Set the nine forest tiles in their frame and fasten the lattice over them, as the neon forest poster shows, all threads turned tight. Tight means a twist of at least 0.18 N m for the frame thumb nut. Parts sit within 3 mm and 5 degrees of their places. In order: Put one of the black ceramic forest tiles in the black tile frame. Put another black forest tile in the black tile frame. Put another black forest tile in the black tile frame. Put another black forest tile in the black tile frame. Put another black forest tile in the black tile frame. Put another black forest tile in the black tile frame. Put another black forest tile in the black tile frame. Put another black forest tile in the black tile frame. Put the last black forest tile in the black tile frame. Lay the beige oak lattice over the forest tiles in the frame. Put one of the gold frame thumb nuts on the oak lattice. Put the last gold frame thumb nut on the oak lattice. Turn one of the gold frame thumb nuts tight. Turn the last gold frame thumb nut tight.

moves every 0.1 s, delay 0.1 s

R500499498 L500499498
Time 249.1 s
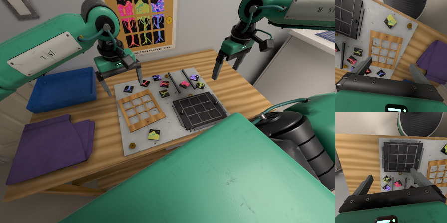C555 R556583357501600501415501447110e633519305 L457586338501600501415501447110e384551284 E469554

E510497
E535491
L499499499 E563484
E581480
E575481
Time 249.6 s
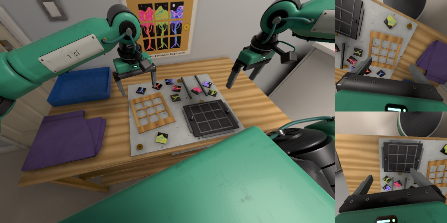C553 R575584345501600500408501461110e643520282 L474586342501600500408501461110e394552301 E478552

E550487
hold
hold
hold
hold
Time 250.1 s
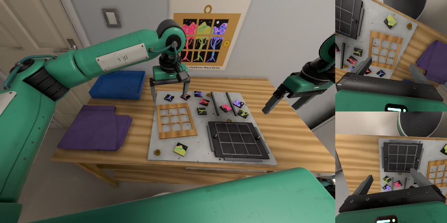C549 R598585325501600500402501482110e650521248 L499587344501600500402501483110e411553322 E490549

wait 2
B499499498
B495492487
B489482470
B482472454
B478467446
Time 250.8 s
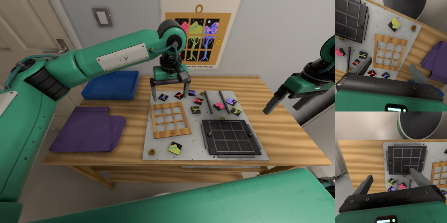C549 R599584324501600500402501483110e650521250 L500588344501600500402501483110e410553320 E490549

B479467448
B484474458
B491486476
hold
hold
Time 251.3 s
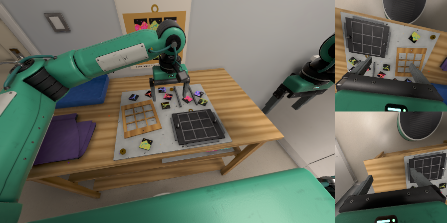C549 R597585325500600501402500482110e648521250 L498587345500600500402500483110e408553322 E490549

hold
hold
hold
hold
hold
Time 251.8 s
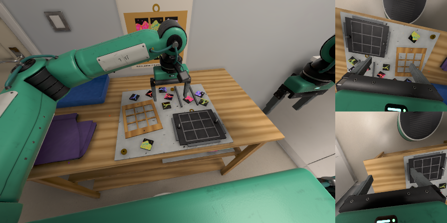C549 R598585325500600500402500482110e650521248 L499587344500600500402501483110e411553322 E490549

hold
hold
R499500500500500500475 L499500500500499500475
R491503505500501500500 L494504505500492500500e495490498
R483506511500502500500 L489507511500485500500e492487497
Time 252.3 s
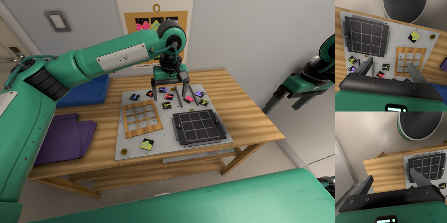C549 R597585325501600500402501483098e650521249 L499588345501600500402501481091e411553322 E490549

R486505509500502500500e507524525 L490505509500488500500e494493498
Re511538516 L496502503
Re512544510
Re509542511
Re506540513
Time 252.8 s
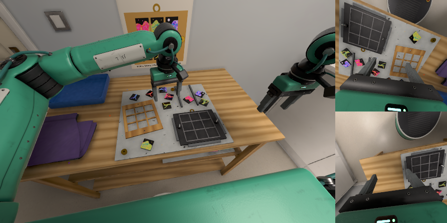C549 R593587328500600500401500485085e654535258 L496590348500600500405500468085e409550321 E490549

Re504537513
Re502530511
Re501523509
Re501518507
hold
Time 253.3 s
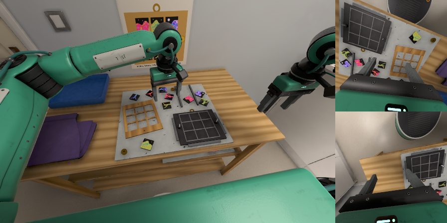C549 R593587328500600500401500485085e656551263 L496590348500600500405500468085e409550321 E490549

Re500509506
hold
Re501508504
hold
hold
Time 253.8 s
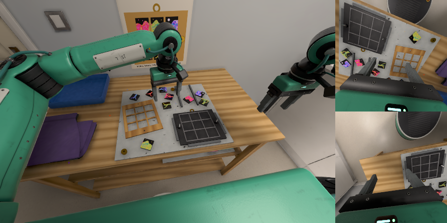C549 R593587328500600500401500485085e656554264 L496590348500600500405500468085e409549321 E490549

Re501505503
hold
hold
hold
hold
Re500501503
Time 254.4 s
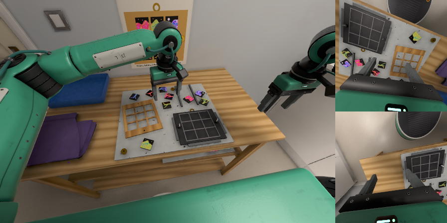C549 R593586328500600500401500485085e656555264 L496589348500600500405500468085e409549321 E490549

Re500502503
Re500502503
Re500502503
Re500502503
Re500502503
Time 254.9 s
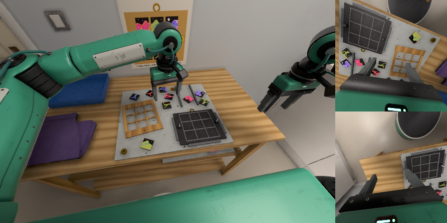C549 R593586328500600500401500485085e656556265 L496589348500600500405500468085e409549321 E490549

R495501502501500500475 L496501502501496500475
R478509515500503500500 L486509515501480500500
R461518530500505500500e483530561 L475518529500464500500
R449524540500507499500e476514568 L467525539500454500500
R446523542500508499500 L465526541501450500500
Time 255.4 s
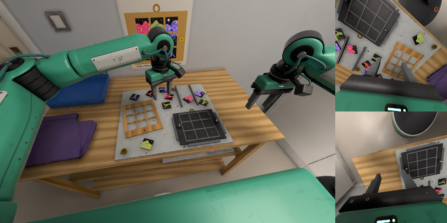C549 R582593337500600500401500490060e652565278 L489595357500600500423500436060e405552320 E490549

R443525541500508500500e467491563 L465525539501449500500
R443526541501508500500 L466525540501449500500
R446524541502508500500e462480553 L466526540501450500500
R445527541501507501500e456489551 L466527541501450501500
R446524543501508501500 L465526541501449501500
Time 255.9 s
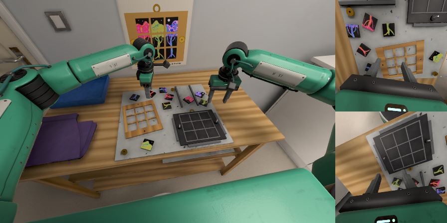C549 R553607360502600500400502504060e634562310 L471610379500600500506500400060e400558318 E490549

R445526542500508501500 L466525540501450500500
R445525542501508501500 L469523537501454500500
R445525542501508500500 L473521532501460501500
R445524542501508500500 L480514524501470501500
R446523541501507501500 L487509515501480500500
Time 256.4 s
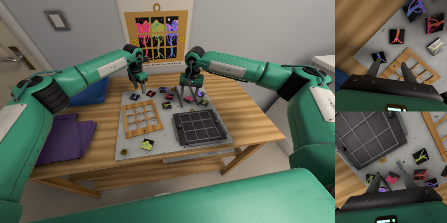C549 R524620382502600499402502518060e607565333 L454622398499600499578500438060e405565319 E490549

R450520538501507501500 L494504506501490500500
R457518533501506501500
R468516525501505501500
R479514517
R491508508
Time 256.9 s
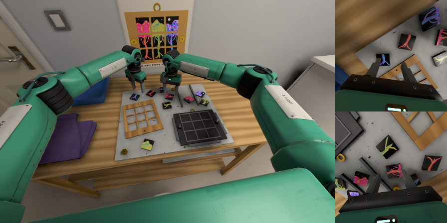C549 R502630400501600499404501529060e577570343 L452624401499600500586500449060e407566319 E490549

R498503502501501500500
hold
hold
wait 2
R501498498 L500498498
hold
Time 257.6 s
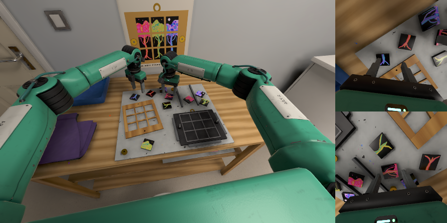C549 R500632401501600500405501530060e573571343 L452624401499600500586501449060e407566320 E490549

hold
hold
R501505499
R502511499
R502512500500499500500
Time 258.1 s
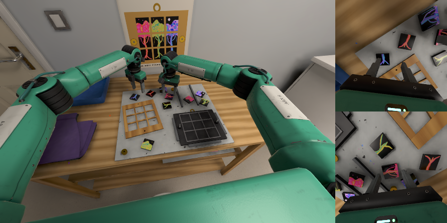C549 R501632401501600500405501530060e574571343 L452624401499600500586501449060e407566320 E490549

R501509500
R500505499
R500503498
hold
R500500499500500500479
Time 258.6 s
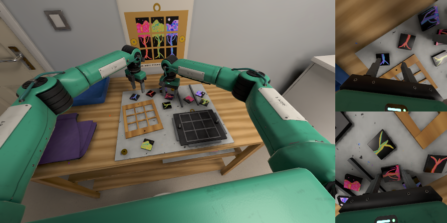C549 R501637401501600500404501529060e574574343 L452624401499600500586501449060e407566320 E490549

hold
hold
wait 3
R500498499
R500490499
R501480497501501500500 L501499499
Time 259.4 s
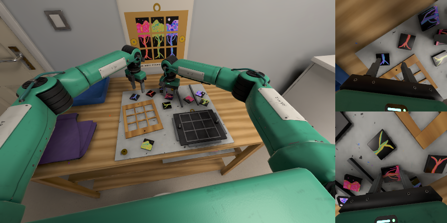C549 R501637401501600499404501529049e574573343 L452624401499600500586501449060e407566319 E490549

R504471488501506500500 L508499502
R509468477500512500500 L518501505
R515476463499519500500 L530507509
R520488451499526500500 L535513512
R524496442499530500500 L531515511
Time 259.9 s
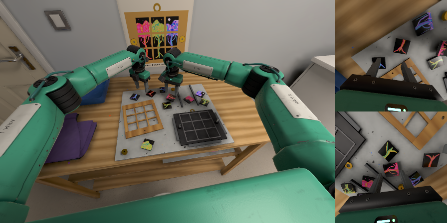C549 R505625392501600501410500545045e583568342 L459625404500600500586500449060e415567322 E490549

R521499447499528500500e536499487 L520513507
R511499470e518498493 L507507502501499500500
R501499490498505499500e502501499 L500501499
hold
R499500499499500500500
